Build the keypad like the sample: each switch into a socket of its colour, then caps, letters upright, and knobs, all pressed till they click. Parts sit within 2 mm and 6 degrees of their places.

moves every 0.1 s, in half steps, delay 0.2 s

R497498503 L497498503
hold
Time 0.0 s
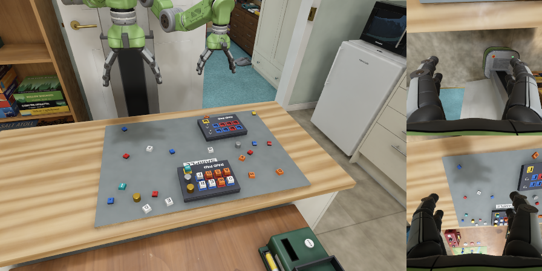C539 R451578407500600500598500520126t518426647i518574647m482574647r482426647e405530468 L517602486500600500402500481126t518574647i518426647m482426647r482574647e467567538

hold
L497498500
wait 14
R493500502 L499498502500502500500t500499500i500501500m500501500r500499500
R478502505498494499500t500506500i500494500m500494500r500506500 L500498500500514500500t500494500i500506500m500506500r500494500
R456508505498488499500t500512500i500489500m500489500r500511500 L503500497501530498500t500488500i500512500m500512500r500488500
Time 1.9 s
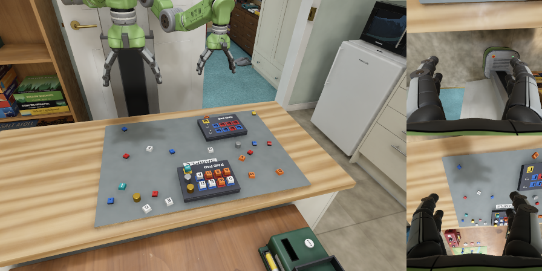C539 R450578407500600500598500520126t518426647i518574647m482574647r482426647e405530468 L517602486500600500402500481126t518574647i518426647m482426647r482574647e467567538

R428514504496482499500t500511500i500489500m500489500r500511500 L507500492503552500500t500489500i500512500m500512500r500488500
R404520505494476498500t500509499i500489499m500489499r500510499 L512498489503572500500t500491500i500511500m500511500r500489500
R386526507494470498500t500506500i500489500m500489500r500511500 L513498485504584498500t500494500i500511500m500511500r500489500
R376528509494466498500t500505500i500489500m500489500r500511500 L514500480505592497500t500495500i500511500m500511500r500489500
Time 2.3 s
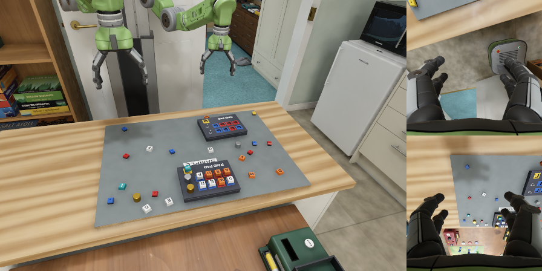C539 R437581407502600497595499532106t518439647i518561647m482561647r482439647e396538472 L519603484500600502402500518105t518561647i518440647m482440647r482560647e469565536

R373528507494466498500t500505500i500488500m500488500r500512500 L514500478504594495500t500495500i500511500m500511500r500489500
R373528507494466498500t500507500i500489498m500489498r500511498 L512500476504596495500t500493500i500511497m500511497r500489497
R373528507494466498500t500508500i500489493m500489493r500511493 L512500474502596494500t500492500i500511493m500511493r500489493
R373530510494466498500t500508500i500488487m500488487r500512487e435522536 L511500472501596496500t500491500i500512487m500512487r500488487e506506487
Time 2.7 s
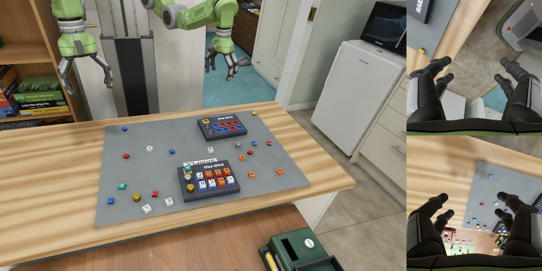C539 R410587408506600493584499555084t518446647i518546646m482546646r482453646e379549481 L522603479505600504436500577084t518554647i518453646m482453646r482547646e471562533

R373528510494466498500t500509498i500488486m500488486r500512486 L506500471501594496500t500491497i500512487m500512487r500488487
R374528508495466496500t500509494i500489491m500489491r500511491 L503500471500594494500t500491494i500511491m500511491r500489491
R374528508495466496500t500509491i500489496m500489496r500511496 L501500472498596493500t500492491i500511496m500511496r500489496
R376528509495466496500t500510488i500490499m500490499r500510499 L499500473498596493500t500490487i500509498m500509498r500491498e498508499
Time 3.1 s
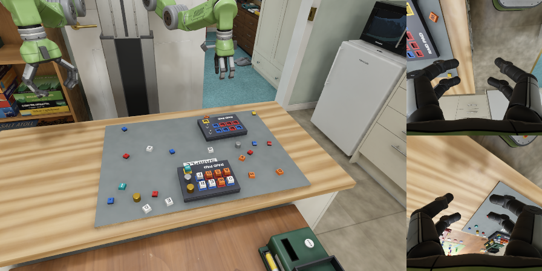C539 R383593410511599490567500574057t518458644i518531632m482531632r482469632e366554489 L525603473510600500502500600056t518542644i518469632m482469632r482531632e472562530

R382526509495468496500t500511489i500489499m500489499r500512499 L497500473497596495500t500489489i500511499m500511499r500489499
R390526508498470496500t500509493i500494499m500494499r500506499 L494500474495596496500t500491494i500505500m500506500r500495500
R401522508498474496500t500507497i500495500m500495500r500505500 L494500476495594496500t500493498i500505500m500505500r500495500
R411520508498476496500t500505500e480496496 L493502478495594496500t500495500i500503500m500503500r500497500e505508497
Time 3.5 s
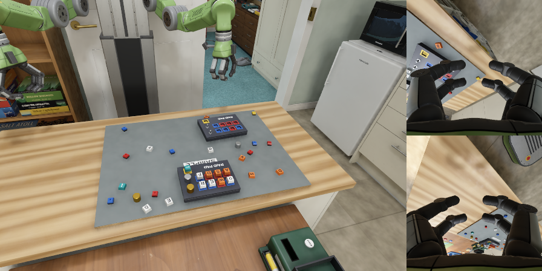C539 R358599411518598491547499588032t518471631i518519631m482519631r482481631e355555492 L524603466510599490568500573032t518529631i518480631m482481631r482520631e472563530

R424516509497480497500t500505500i500498500m500498500r500502500e468492494 L491500479494596498500t500495500
R437512506497484497500t500507500e474490491 L492500482493594499500t500493500e505496497
R452508504498488499500t500507500 L492500488493590499500t500494500e512498492
R465508504500490500500t500501500i500499500m500499500r500501500 L491502489494586500500t500499500i500501500m500501500r500499500e517502486
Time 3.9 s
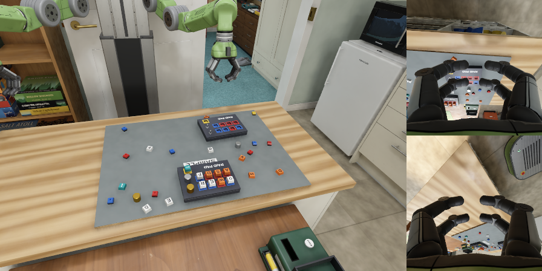C539 R341603412522597492533500594023t518478631i518517631m482517631r482483631e348554491 L522604461502598482599500512023t518522631i518483631m482483631r482517631e473562529

R479502503500494500500t500503498i500494497m500494497r500506497e492500493 L492500491494576500500t500497498i500506498m500506498r500494498e517490486
R487502502t500502500i500499500m500499500r500501500e494498498 L494500495496568502500t500498500i500500501m500499500r500500501e508492494
Rt500504499i500497499m500497499r500503499 L495500496496558502500i500499500m500499500r500501500
Rt500501501i500503501m500503501r500497501 L496500499499548502500
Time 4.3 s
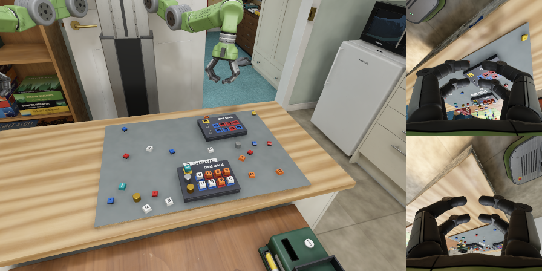C539 R336604413523597494528499596015t518483630i518514629m482514629r482486629e346553489 L520604458490598480589500455015t518518630i518486630m482486630r482514630e476561527

R500498503 L497498500499536502500
L497498500497528500500
L499500502497518500500
L499498502500510500500
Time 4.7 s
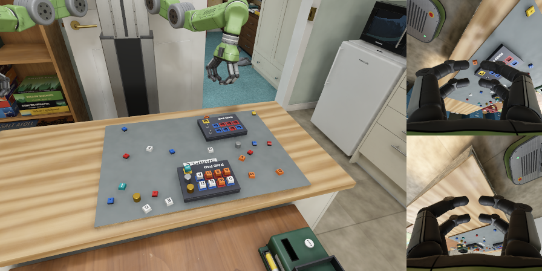C539 R336605413523597494528499596017t518484631i518516630m482516630r482484630e346553489 L519604458483597483571500430017t518517631i518484630m482484630r482516630e479559525

L499498502500504500500
hold
L500500503
hold
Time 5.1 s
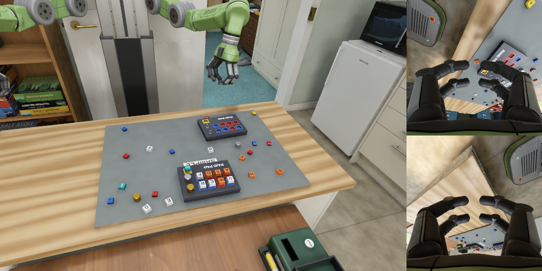C539 R336605413523597494528499596017t518484631i518516630m482516630r482484630e346553489 L519604458483597483569500428017t518517631i518484630m482484630r482516630e479558524

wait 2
R499498504 L500498503
hold
L499498504
Le501490498
hold
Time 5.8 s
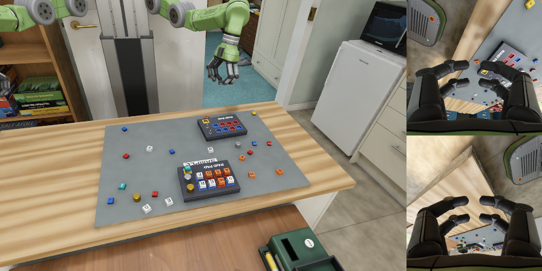C539 R336605413523597494528499596017t518484631i518516630m482516630r482484630e346553490 L519604458483597483569500428017t518517631i518484630m482484630r482516630e479558525

hold
R500502503e500506497 L499504502e503502497
R500516503e500518497 L499516502e503514497
R500532503e500528500 L500532503e501528498
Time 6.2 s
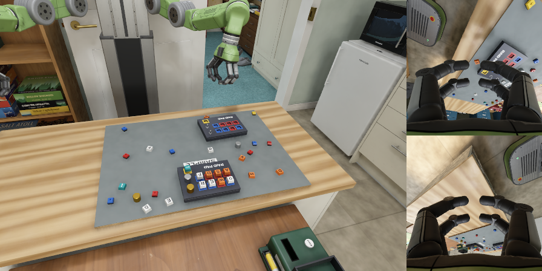C539 R336605413523597494528500596017t518484631i518516630m482516630r482484630e346553490 L519605458483597483569500428017t518517631i518484630m482484630r482516630e479558525

R500538503e500534500 L500538503e501532498
R500532500e500532500 L499534502e501532498
R499526502e500530497 L499526502e503530497
R500512503e500522497 L500514503e504522495
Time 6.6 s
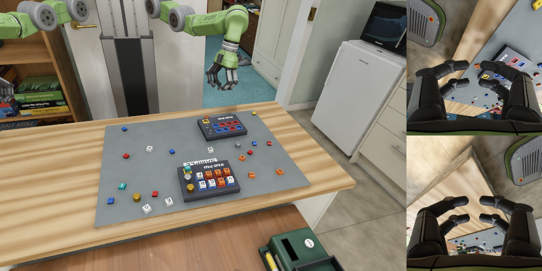C539 R336612413523597494529499596017t518484631i518516630m482516630r482484630e346560490 L519612458483597483569500428017t518517631i518484630m482484630r482516630e479564525

R500502503e498508499
hold
hold
Re500502497 L499500502e503500497
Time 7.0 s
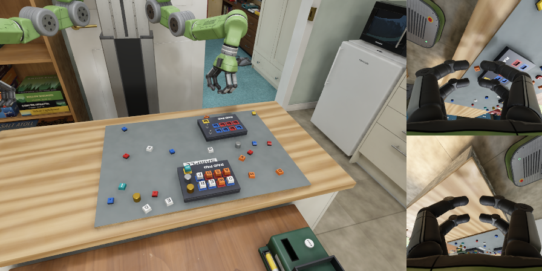C539 R336614413523597494528500596017t518484631i518516630m482516630r482484630e346563490 L519614458483597483569500428017t518517631i518484630m482484630r482516630e479567525

hold
hold
hold
B503504500
B509513500
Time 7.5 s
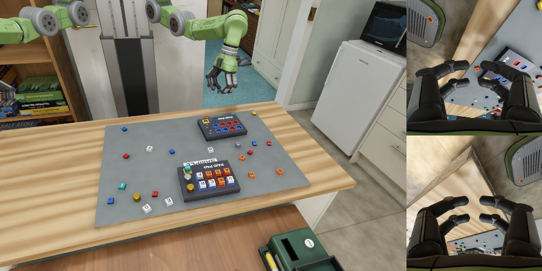C539 R336614413523597494528499596017t518484631i518516630m482516630r482484630e346563489 L519614458483597483569500428017t518517631i518484630m482484630r482516630e479567525

R502498501500498500500 B517523500
R510498498 B524532500
B530540500
B534546500
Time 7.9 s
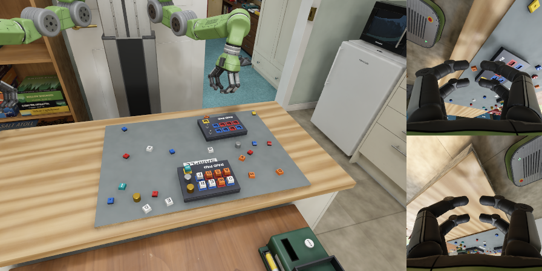C539 R342614410524597494528500596017t518484631i518516630m482516630r482484630e356563485 L525613455483597483569499428017t518517631i518484630m482484630r482516630e489567520

B536550499
B538552499
B538552500
B537550500
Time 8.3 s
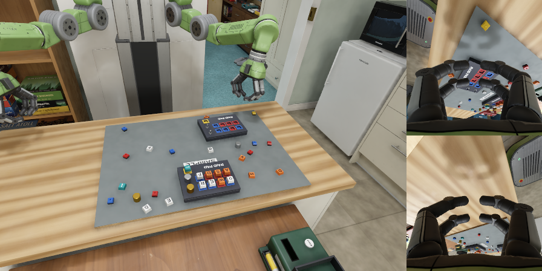C539 R369614397523597494528499596017t518484631i518516630m482516630r482484630e379563474 L553614442483597483569500428017t518517631i518484630m482484630r482516630e512567509

B534546500
B530541500
B525534500
B519525500
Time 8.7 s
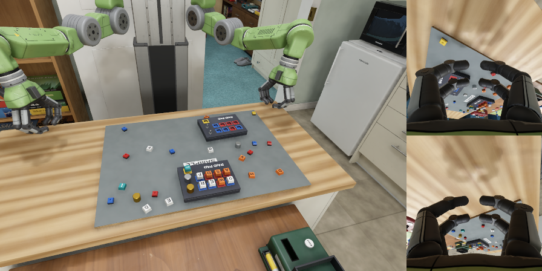C539 R390614387523597494528499596017t518484631i518516630m482516630r482484630e402563463 L573614432483597483569500428017t518517631i518484630m482484630r482516630e535567498

B512516500
B505507500
hold
hold
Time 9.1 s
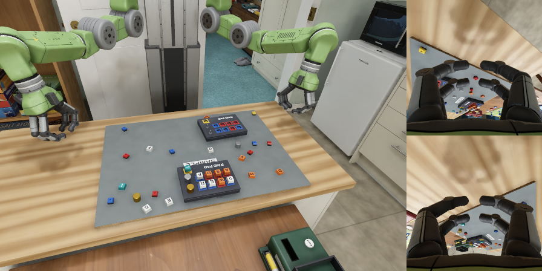C539 R401614382523597494528499596017t518484631i518516630m482516630r482484630e411563459 L585615427482597483569500428017t518517631i518484630m482484630r482516630e543567494

hold
hold
hold
hold
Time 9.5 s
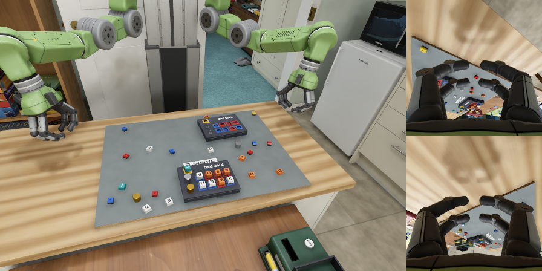C539 R400614383524597494528499596017t518484631i518516630m482516630r482484630e411563459 L583614428483597483569500428017t518517631i518484630m482484630r482516630e543567494

hold
hold
hold
E498500
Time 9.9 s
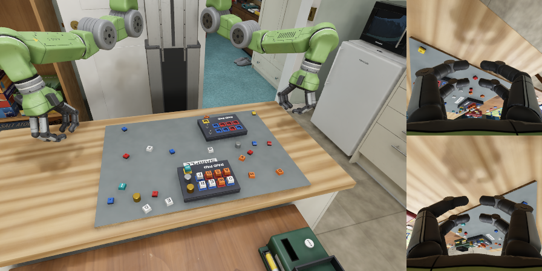C539 R401614382523597494528499596017t518484631i518516630m482516630r482484630e411563459 L584614427483597483569500428017t518517631i518484630m482484630r482516630e544567494

E481500
E452500
E421500
E403500
